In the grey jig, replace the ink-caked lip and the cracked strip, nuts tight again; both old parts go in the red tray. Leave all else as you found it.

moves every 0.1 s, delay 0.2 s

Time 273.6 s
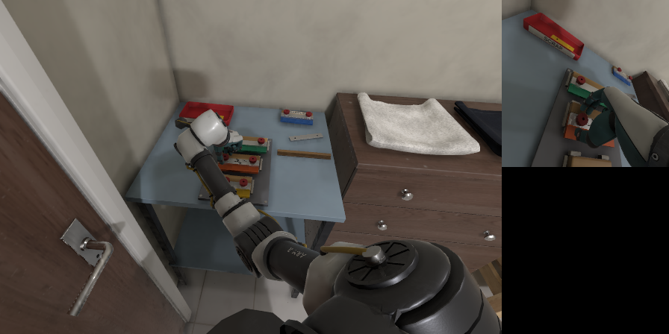C545 R483635400498600500544500590035t515522624i524572625m506572625r490541565l478540559e508613310 E461544

R500497498500534498500t500505498i499499499m500499499r500500499l501500500
R500497498500514499500t502512497i499497499m500497498r500500497l500500498
Rt502519494i499492498m500492497l501500497
Rt502516495i499493498r500500497l501500497
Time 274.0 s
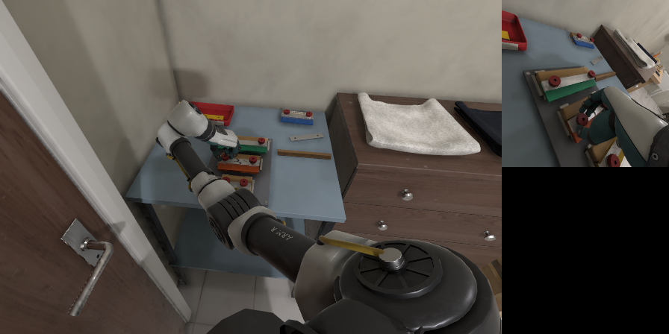C545 R483635400500600500590500543023t515528624i524566625m506566625r490541566l479539560e497599317 E461544

Rt501512497i499495499m500496499r500500497
Rt501509498i499496499r500500497l500500498
R500498499500498500500r500500497l500500498
R500498499500483500500t501512497i499493499m499494499l500500498
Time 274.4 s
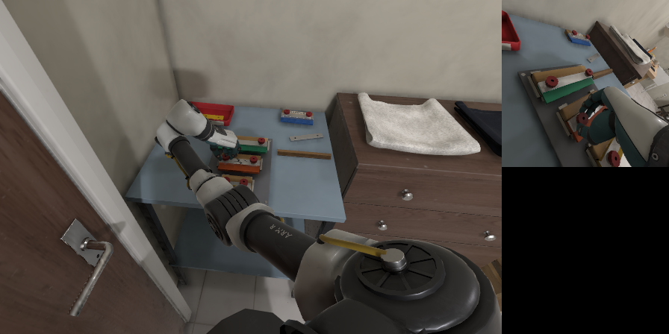C545 R483635400500600500591500541019t515531623i523565625m506564624r490541562l479539556e496598318 E461544

R500498499500464500500r500501497l500501498
R500498499500453500500i499493498m500494498l500501498
R500499499500450500500t501514496
R500499499500448500500t501513496r499501498l500501499
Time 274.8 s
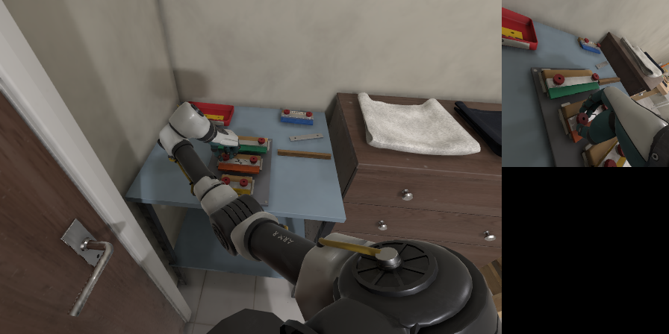C545 R483635400500600500577500563019t515530624i523564625m506564625r490541559l479539553e500605314 E461544

R500498499500448500500l500501499
R500498499500448500500t501516495i500493498m500494498r500501499
R499498499500448500500t501514496i500494498m500495498r500501499l500501499
R499498499500448500500t501516495i499493498m500494498
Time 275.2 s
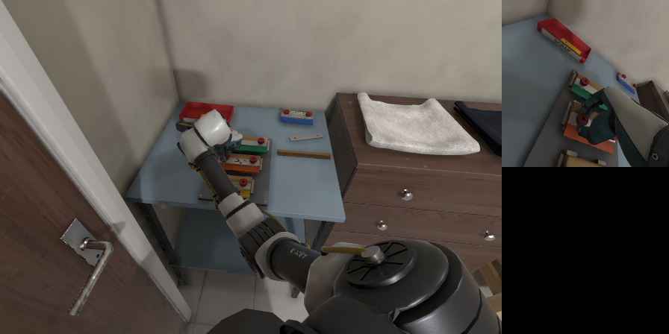C545 R483635400500600500513500599019t515530624i523564625m506563625r490542556l478541552e514616309 E461544

R499498498500448501500t502518495i499492498
R500498498500449501500t502519494m500493497
R500498498500448500500t502518494
R499498498499448500500t501512496i498494498m500494498
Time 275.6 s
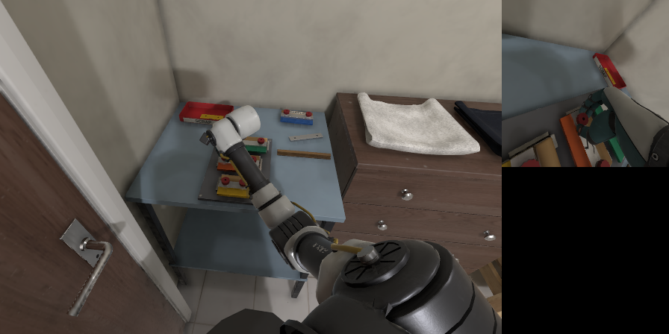C545 R483635400501600500440500580018t515530624i524564625m506563625r490543556l478542551e531615315 E461544

R499498498499450501500t501514496i498493498
R500498498500454501500t502517494i498492497m499492497
R500498498500461501500t502519494i499491497
R500498498500466500500t501514496i499493498m500494498
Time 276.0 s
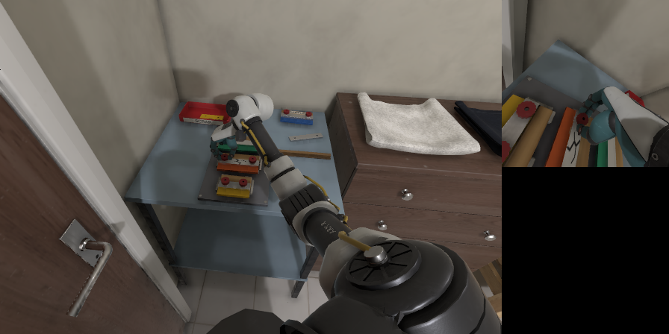C545 R483635400501600500401501516019t515530624i523564625m506564625r490543556l478542551e533603326 E461544

R499498498500476500500t500506498i500497499m501498499
R499498497500488500500t500499500i500501500m501501500
R500498498501506500500t500498500i500503500m500503500
R501498498501522499500t500496500i500505500m500505500
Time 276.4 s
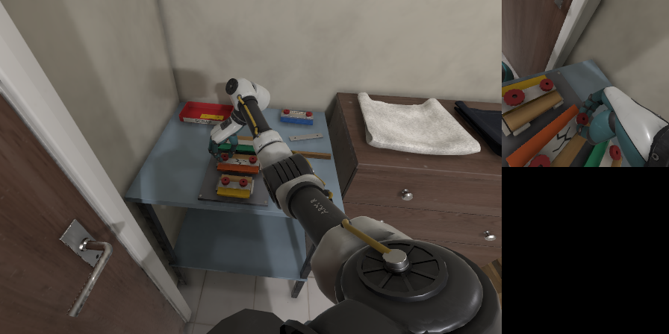C545 R483635400500600500405500468019t515530624i524564625m506563625r490543556l478542551e523590334 E461544

R501498498500531500500t500494500i500507500m500507500r500499504l500499503
R500498498500537500500i500504500
R500499498500544500500r500498506l501498506
R499499498500549500500i500501500r500499504l501499503
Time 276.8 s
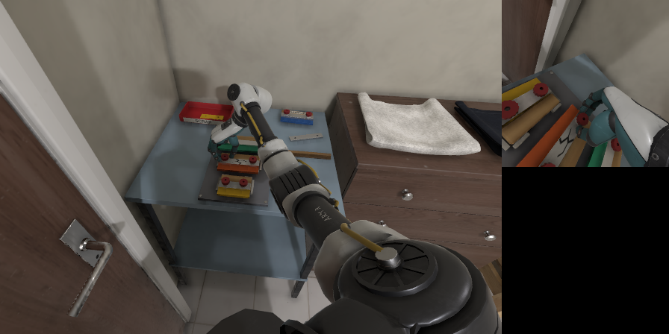C545 R483635400500600500400500492029t514525624i524569625m506569625r490542557l478542551e530598330 E461544

R499498498500551501500i500501501m500500501r500500504l500500503
R499498499501551501500r500500503l500500502
R499498499500552500500
R499498499500552499500r500500502
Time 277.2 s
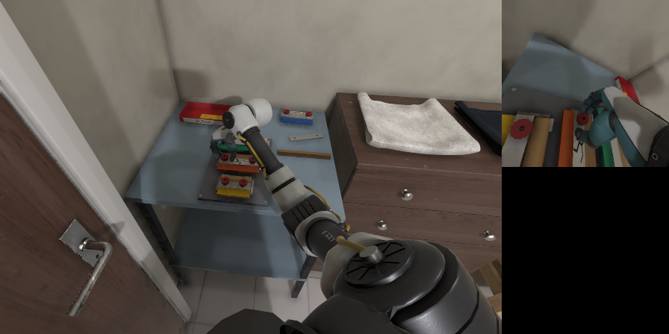C545 R483635400500600500418500558035t514522624i524572625m507572625r490541563l478540557e536611319 E461544

R499499499500553499500l501500501
R499499499500552499500r500500501
R500498499500552499500
R500499498500552499500l500499501
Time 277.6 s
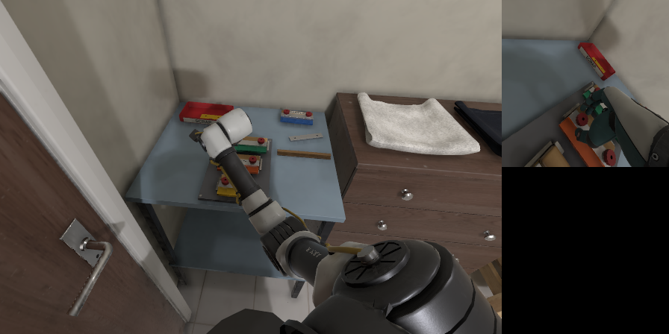C545 R483635400499600500481500598035t514522624i524572626m507571626r490541565l478540558e522617310 E461544

R499499498499552499500
R499498498499551499500t501511501i500488500m500489500
R499497499500549499500t501504499i500496499m500497499
R500497498500541499500t500505500i500493499m500494499
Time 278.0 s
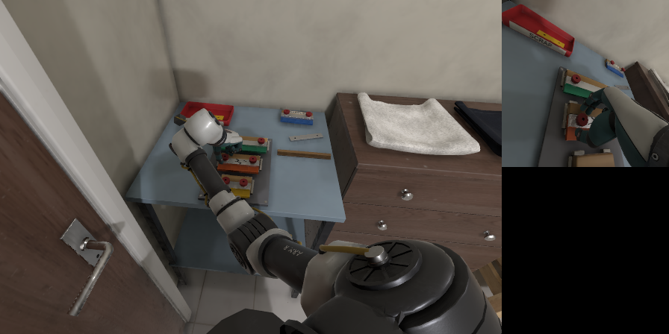C545 R483635400499600500555500583035t514522624i524572626m507571626r490541566l479539560e505611311 E461544

R500497498500522500500t500504499i500496499
R501498498500506500500t501512498i499493499m499493499r500500498l500501498
Rt502519495i498490498m499491497r500500497l501500497
Rt502521493i498490497r500500497l501501497
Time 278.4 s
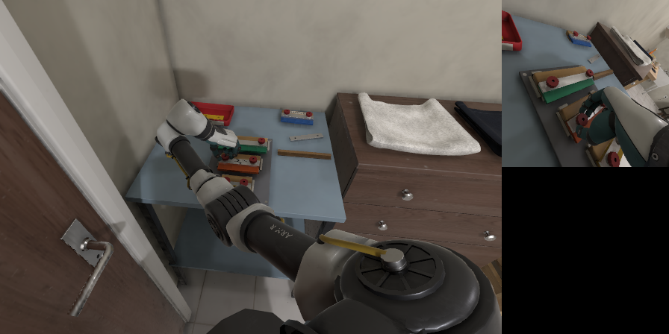C545 R483635400500600500591500541022t515528624i524564625m507564625r490541566l479539560e497598318 E461544

Ri498489496m500492496r500500497l501501497
Ri499488496r500500497
R499499499t503518494m500493497r500500497l500500498
Rt503514497i499491498m500495499r500500497l500500498
Rt503515496m500494498l500500498
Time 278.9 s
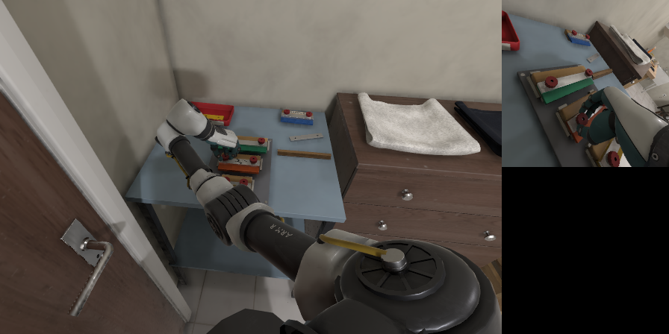C545 R484635400500600500591500541018t514530624i524563625m506562624r490541561l479540555e496598318 E461544

Rt503517495i498490497r500501497l500501498
Rt503519494i497489496m500492497l500501498
R499499499500499500500t503520494i497488496
R499499499500485500500i498488496r500501499l500501499
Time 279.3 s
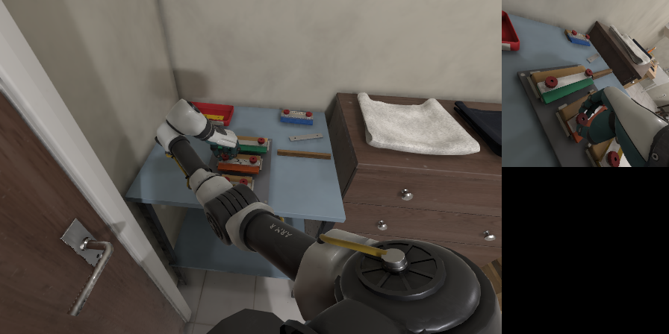C545 R483635400500600500591500541018t515529624i524563626m506562625r490541558l479541552e496598318 E461544

R499499499500467501500
R500499499500455501500
R500499499500450500500r499501499
R500499499501448500500
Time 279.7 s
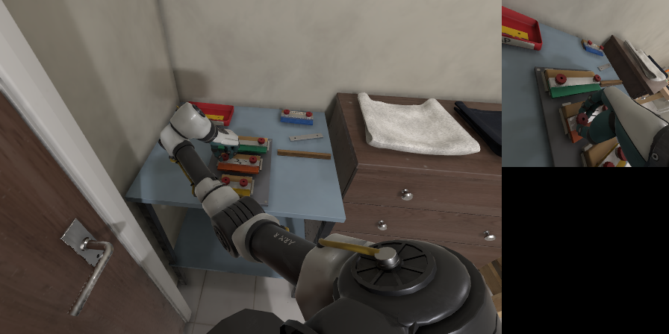C545 R483635400500600500574500567018t514530624i524563625m506562625r490542556l478542551e500604315 E461544

R499499499501447500500
R499499499500447500500
R499499499500447500500
R499499498500448500500
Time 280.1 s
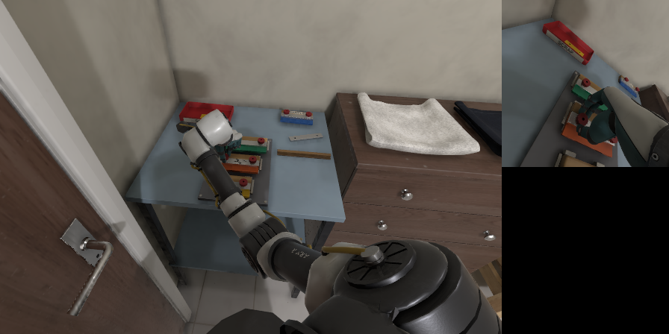C545 R483635401500600500507500600018t514529624i524563625m506562625r490543556l478542551e513615310 E461544

R499499498500448501500t503519494i498489496m500493497
R499499498500448501500t503516495i498490497m500494498
R499499497500448501500t503519494i498489496m500493497
R499499497500448500500t503521493i498488496
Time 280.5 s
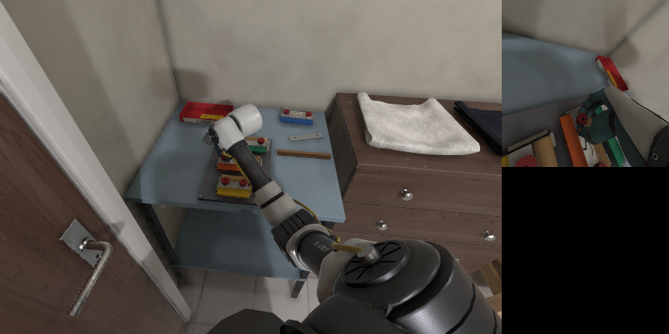C545 R483635401501600500436500577018t515529624i524563625m506562625r490543556l478542551e530615315 E461544

R499499498499450500500
R499499498499454501500
R500499498500459501500
R500499498501464500500t503518495i498489497m499494498
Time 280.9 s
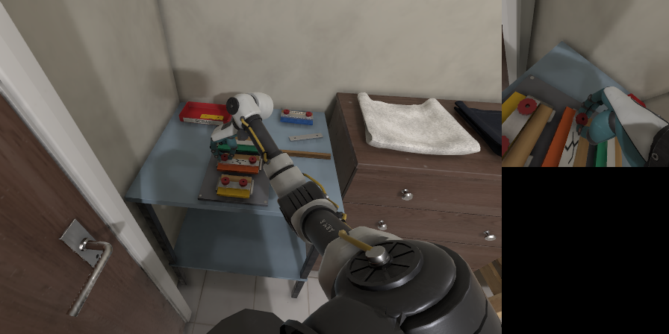C545 R483635400501600500401501512018t515530624i524563625m507561625r490543556l478542551e533604326 E461544

R500499498500473500500t501508498i499495499m500497499
R500498497500485500500t500499500i500500499m501500500
R501499498500503500500t499498500i500502500m501502500
R501499498501520499500t500497500i500504500m500504500
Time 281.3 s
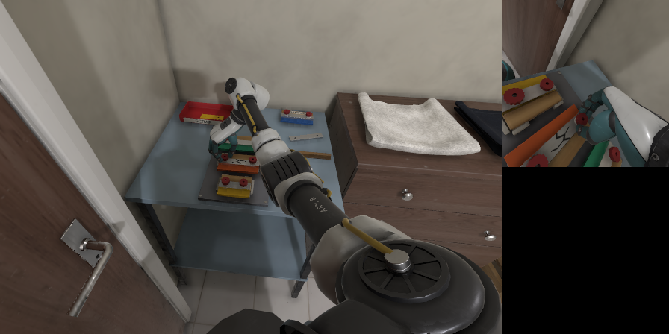C545 R483635400500600500406500466019t515529624i525563626m506562625r490543556l478542551e523590334 E461544

R501499498501530500500t500493500i500509500m499509500r500499502l500499502
R500498498500536500500t500494500i499507500m499510500r500499504
R500497498500542500500t500497500i499504500m500506500r501497505l501498505
R499498498500547500500m500501500r500499506l500499503
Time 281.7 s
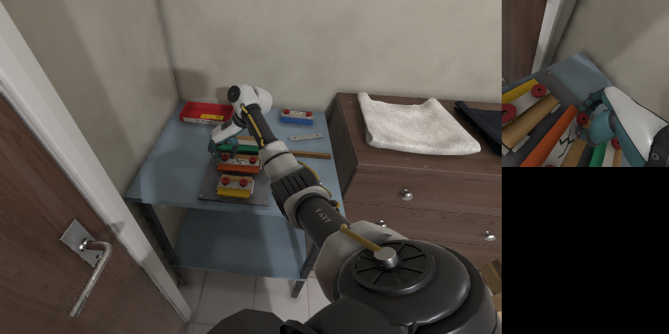C545 R483635400500600500400500496031t515523625i525570625m506569625r490542557l478541552e529597330 E461544

R499498498500550501500l501498503
R499498499501552501500r500501503l501498503
R499498499501552500500r500500502l501499503
R499499499500552500500r500500502
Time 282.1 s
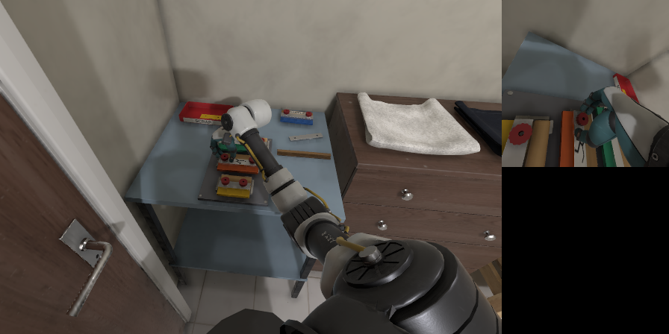C545 R483635400500600500422500562036t515521625i524572625m506572625r490540564l478539556e536610320 E461544

R499499499500552500500
R499499498500552499500l500501501
R499498498499552499500
R499498499499552499500
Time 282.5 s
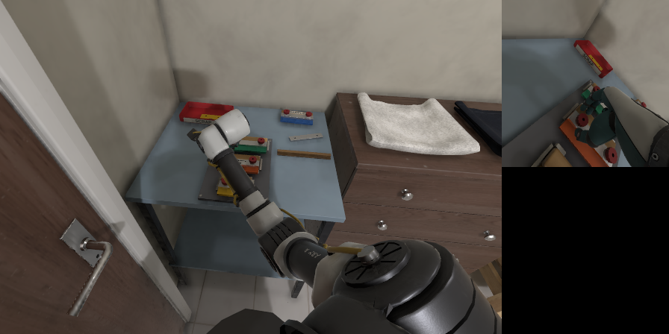C545 R483635400499600500487499599035t515521625i524572625m506572625r490540566l479539559e523617311 E461544

R500498499500552499500
R500498499500551499500t500510500i500491500m500491500
R499498498499550499500t500503499i500499500m500499500
R499498498499543499500t501510498i500496499m500497499r500500499l500500499
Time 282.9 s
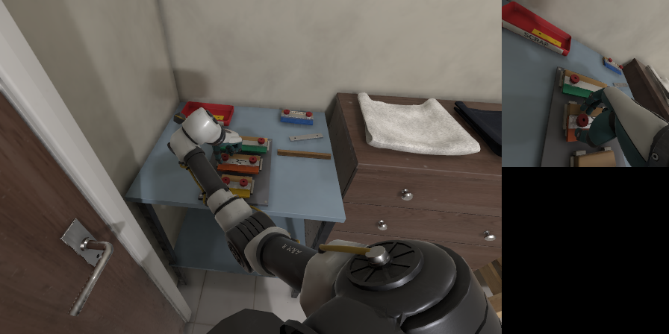C545 R483635400499600501560500580035t515522625i524572625m506571625r490541566l479539560e506611311 E461544

R500497498500526499500t501500500i500495500m500496500r500499500l500499500
Rt500497500i500496500m500496500
Rt500496501i500496501m500496501r500500501l501500501
Rt500503500i500498500m500499500
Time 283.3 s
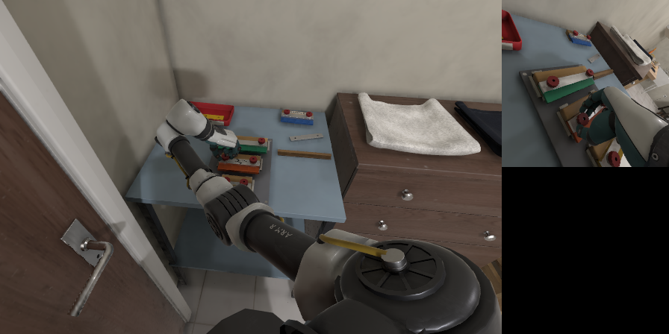C545 R483635400500600500591500541023t515528624i524565625m506565625r490540566l478539559e496598318 E461544

Rt501512497i499495498m500496498r500501498l500501498
Rt502519495i499492497m500493497r500500497l500500497
R499498499500494500500t502519495i498491497m500493497r500500497l501500497
R500498499500477501500t502518495i498490497m499492497r500500497l501501497
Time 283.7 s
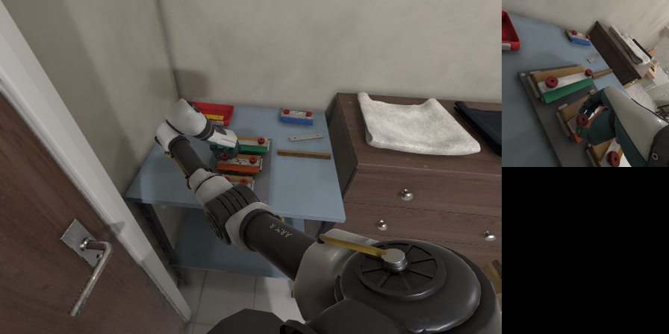C545 R483635400500600500591500541020t515529624i524563625m506563625r490541565l479539559e496598318 E461544

R500498499500460501500i498489497m499491497r500500497
R501498498501451500500r500500497l500500498
R500498499501450500500m500492497r500500497l500500498
R500499499500448500500
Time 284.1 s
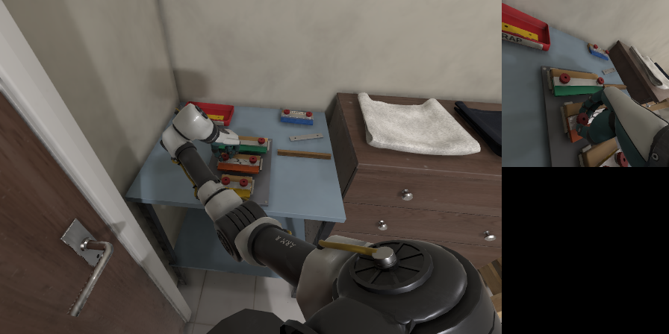C545 R483635400500600500567501574018t516530624i523564625m506562625r490540561l479540555e501606314 E461544

R500499499500448500500t500518494m500493497r500501497l500501498
R500498499501448500500
R500498498500448500500
R499498498500449500500t499518494r500501499l500501499
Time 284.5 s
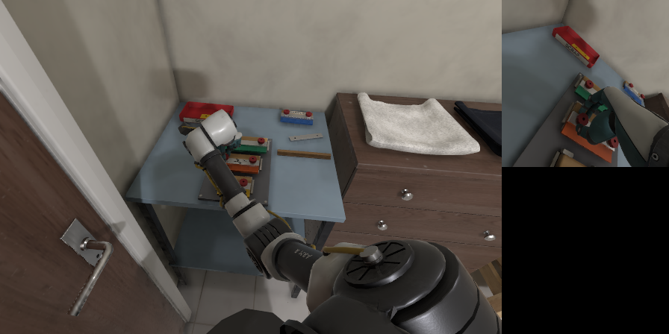C545 R483635401500600500497500600018t516530624i523563625m506562625r490541558l479541553e516616310 E461544

R499498498500448500500
R500498499500448500500
R500498499499448500500r499501499l500500499
R500498499499449500500
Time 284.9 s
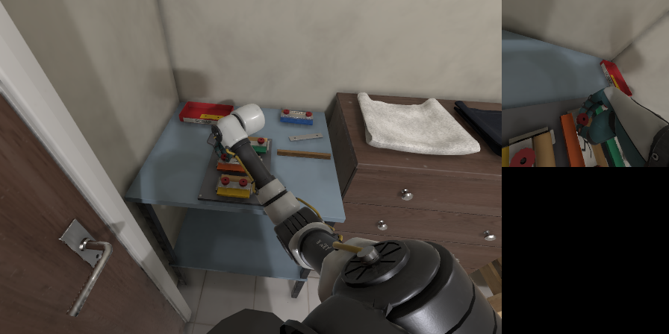C545 R483635400501600501428500569018t515530624i523563625m506562625r490542557l478542551e532614315 E461544

R500498499499451501500
R500498498500456501500
R500498498500462500500
R500498498500468500500t500512497i499493498m500495498
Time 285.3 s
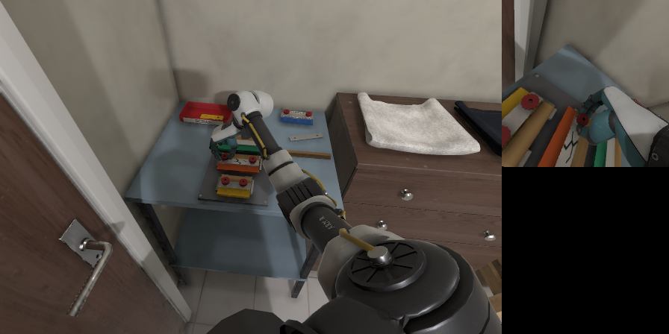C545 R483635400500600500400500504018t515530624i523563625m506562625r490542556l478542551e533602327 E461544

R500498498500480500500t500504499i500498499m500498499
R500498498500493500500t500499500i500501500m500501500
R500498498500511500500t500497500i500504500m500504500
R501498498501526500500t499495500i500506500m500506500
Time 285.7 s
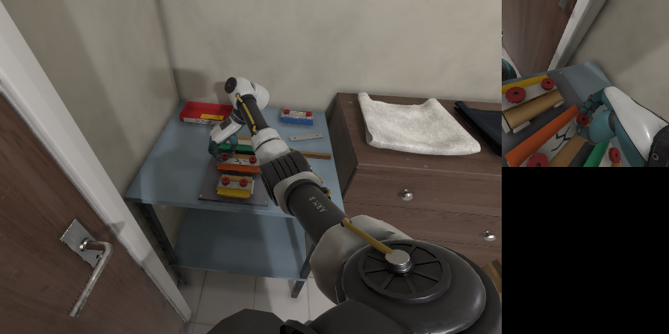C545 R483635400500600500406500466020t516529624i524564625m506562625r490542556l478542551e523589334 E461544

R501498498501533500500t499493500i500508500m500508501r500498503l500499501
R500498498500539500500t500496500i500505500r500498506l501498505
R499499498500545500500t500498500m501503500l501499504
R499499498500549500500l501499506
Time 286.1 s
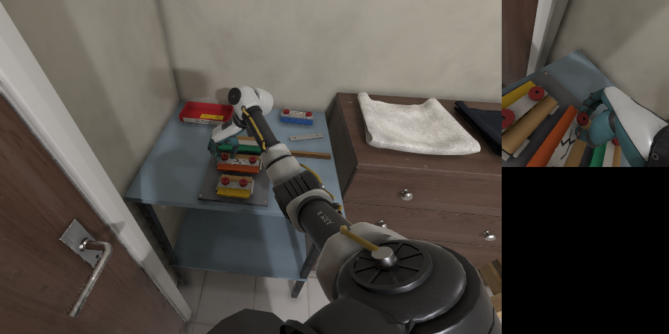C545 R483635400500600501400500503033t515522624i524571626m506570625r490541558l478541551e530599329 E461544

R499498498500551501500r500500502
R499498499500552501500r500500502l500499504
R499498499500552500500r500500502l500500502
R499498499500552499500r500500502
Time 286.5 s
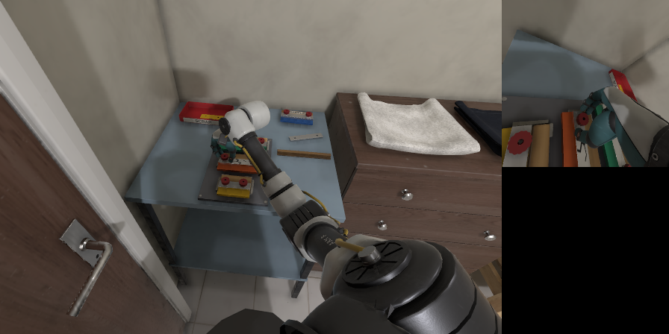C545 R483635400500600500428500569035t515521624i524572625m507572625r490540563l479539558e535612318 E461544

R499499498500552499500r500500502
R499499499500552499500
R500499499500552499500
R500499499500552499500
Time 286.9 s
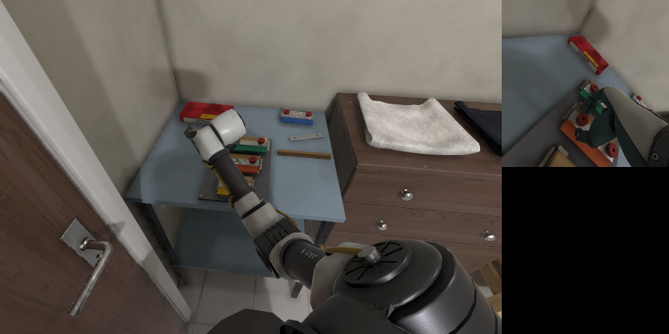C545 R483635400499600500497500600035t515521624i524572625m507572625r490540565l478539560e521617310 E461544

R499498498499552499500t500503500i500496500m500497500
R499498498499551499500t500507500i500493500m500494500
R499498498500549500500t500507499i500497499m500498499r500500499l501500499
R500497498500535499500t500505500i500494500m500496500r500500501l501500500
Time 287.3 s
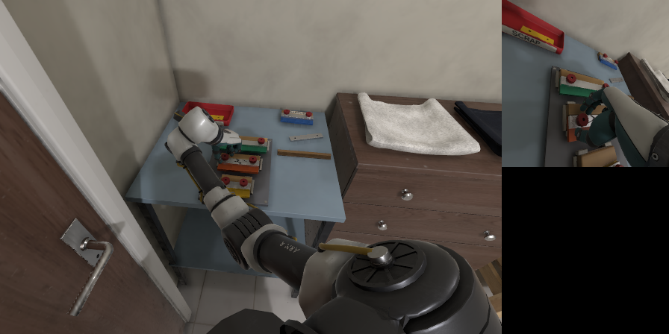C545 R483635400499600500567500574032t515523624i524570626m507570625r490540566l478539560e504610311 E461544

R500497498500516499500t500503500m500496500r500500501
R501498498500504500500t500498500m500497501
R501498498i500499500m500496501
Rt500502500i500498500m499500500
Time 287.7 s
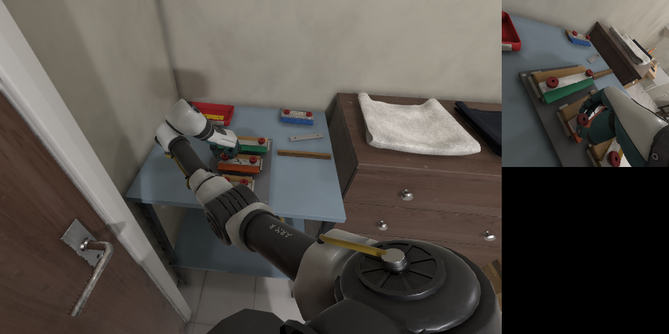C545 R483635400500600501591499541021t515528624i524564626m507565625r490540566l479539560e496598318 E461544

R499498499500488500500t501508499i499496499m500498499r500500498l500500499
R499498499500469500500t501510498i499494498m500498498r500500497l500500497
R500499498500455500500t501510498m500496498r500500497
R500498498500450500500t501511497i499493498m500496498r500500497l501500497
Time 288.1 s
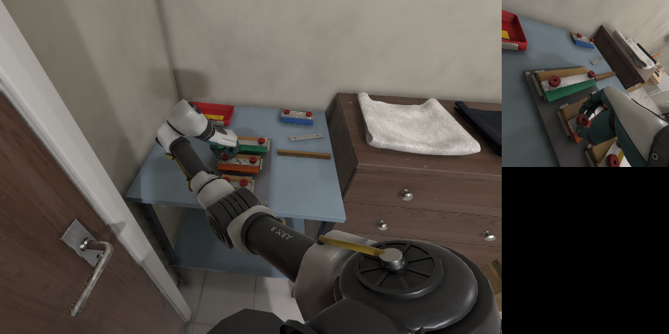C545 R483635400500600500585500552020t515529624i524563626m506564625r490540565l479539559e497599317 E461544

R500498499500448500500t500512496i499492497m500495498r500500497
R500498499500448500500t500514496i499491497m500494498r500500497l501501498
R500498499501448500500t501516495i498490497m500493498r500500497l500500498
R500498499501448500500t501518494i498490497m499493497l500500498
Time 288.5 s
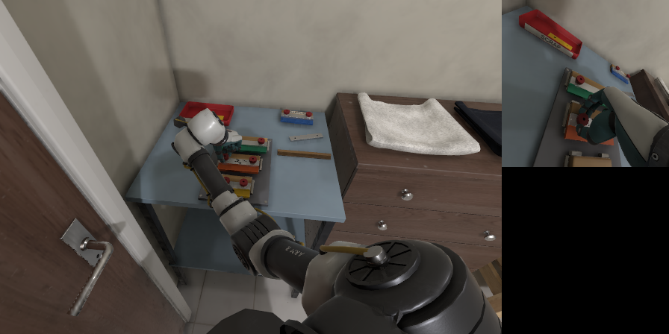C545 R483635400500600500528500596018t515529624i524562625m506563624r490540561l479539555e509613310 E461544

R500498499500448500500r500501497l500500498
R500498499499447500500l500501498
R500498499499448501500
R500498499500448501500
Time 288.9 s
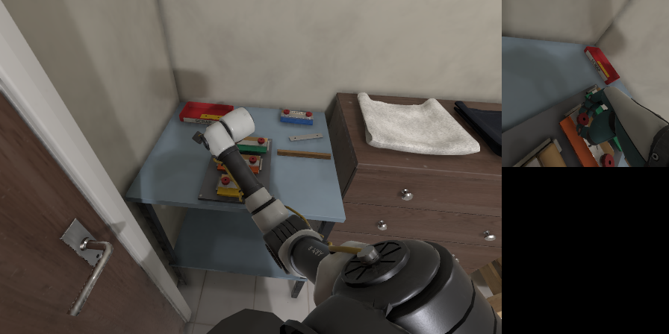C545 R483635400501600500453500588018t515530624i524562625m505562624r490541558l479540553e526616312 E461544

R500498499500448501500r500501499l500501499
R500498499499449500500
R500497499499452500500
R500497499499459501500r499501499
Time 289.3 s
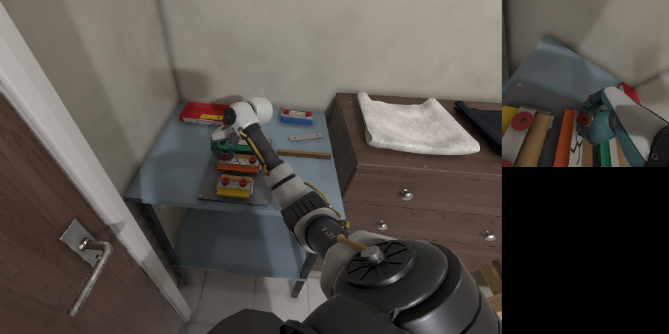C545 R483635400501600501405500531018t515530624i524562625m505562624r490541557l478541551e535608322 E461544

R500498499500464500500
R500497498500473500500t500509498i499495499m500497499r500501500
R500497497500484500500t499500500i500499500m500500501r501499500
R500498498500501500500t500498500i500502500m500502500
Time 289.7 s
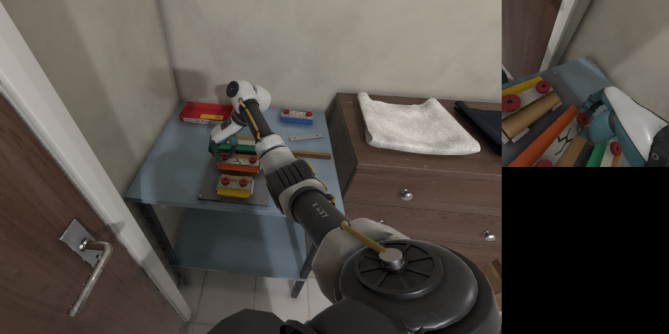C545 R483635400500600500404500473018t515530624i524562625m505562624r490542556l478542551e526594333 E461544

R500498498500518499500t500497500i500504500m500504500
R501498498500529500500t500494500i500509500m500508500r500499502l500499501
R501498498500535500500t500494500r500499504l501497503
R500499498500542500500t500496500m501504500r499499507l501498505
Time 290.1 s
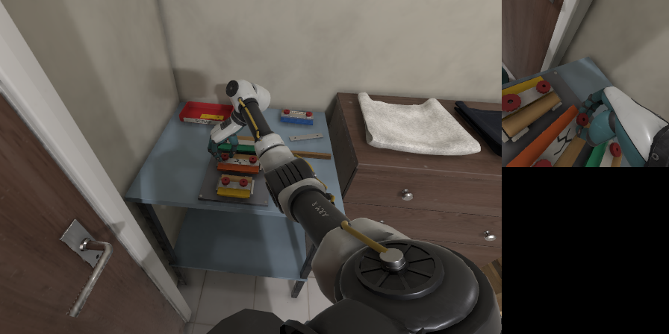C545 R483635400500600500402500482025t515526624i524566626m505566625r491541556l478542551e526593333 E461544

R499499498501547500500t500499500l500499503
R499498498500550500500r500500504l500500502
R499498499500552500500l500500502
R499498499500552500500m500501501r500500502
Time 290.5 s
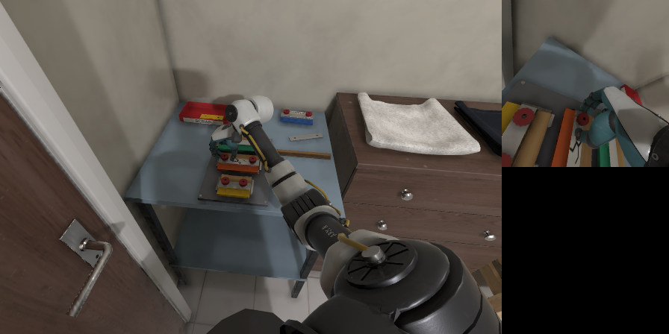C545 R483635400501600500410500544035t515522624i524572626m506571625r490540563l478539556e535607323 E461544

R499499499500552500500r500500502l500500502
R499499499500552500500
R500499498500552499500l501500502
R500498498500552499500
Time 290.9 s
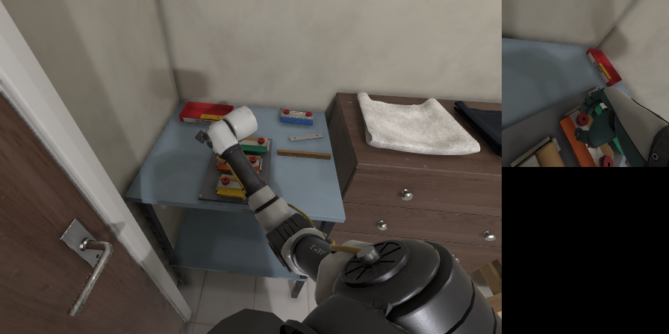C545 R483635400499600500467500594036t515522624i524572626m506572626r490540566l478539558e528616313 E461544

R499499499500552499500
R499499499499552499500
R499498499499551499500t500508501i500491500m500491500
R500497498499550499500t500511501i500488500m500488500
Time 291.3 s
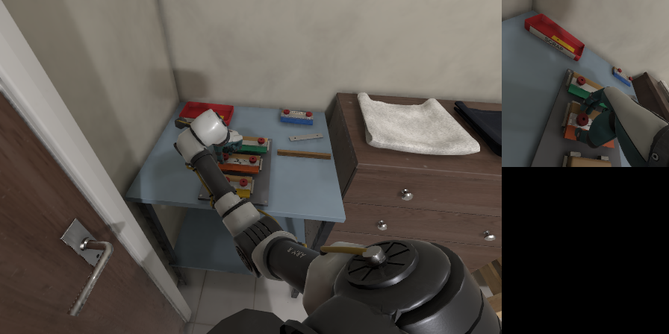C545 R483635401499600500542500591036t515522624i524572626m506572626r490540566l479539559e510614309 E461544

R500497498500545499500t500502499i499498499m500498499
R500497498500528499500t501509498i499495499m500495498r500500498l500500499
Rt502517495i499493498m500492497r500500497l500500497
Rt502521494i499489497m499490496
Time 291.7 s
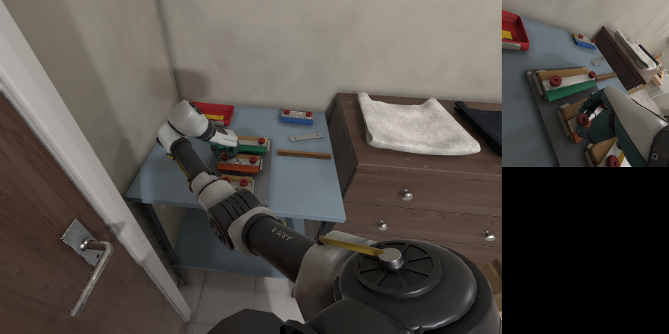C545 R483635400500600500590500544023t514527625i524565625m506565625r490540566l479539559e498600317 E461544

R500498498500500500500r500500497l501500497
Rt502520493i498490497m499490496r500500497
Rm500491497r500500497l501501498
R500498499500497500500i498490497r500500497l500500498
